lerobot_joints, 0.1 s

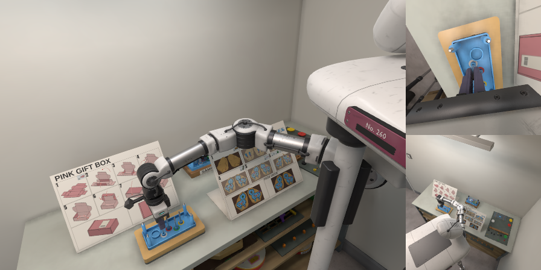R joints -50 95 -101 68 -81 82 0, 308 631 76, 0 0 -100, 88 47 0, 5. Torso joints 661. Base. Camera -270 436 730, 89 2 -46, -3 -100 -9
{"j1.pos": -50.4, "j2.pos": 95.1, "j3.pos": -101.1, "j4.pos": 68.4, "j5.pos": -81.0, "j6.pos": 81.7, "j7.pos": -0.5, "grip.pos": 4, "t1.pos": 660.6, "forward.pos": 0.0, "left.pos": 0.0, "turn_left.pos": 0.0}

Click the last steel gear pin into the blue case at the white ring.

{"j1.pos": -50.4, "j2.pos": 94.9, "j3.pos": -101.2, "j4.pos": 68.4, "j5.pos": -81.1, "j6.pos": 81.5, "j7.pos": -0.5, "grip.pos": 0, "t1.pos": 660.6, "forward.pos": 0.0, "left.pos": 0.0, "turn_left.pos": 0.0}
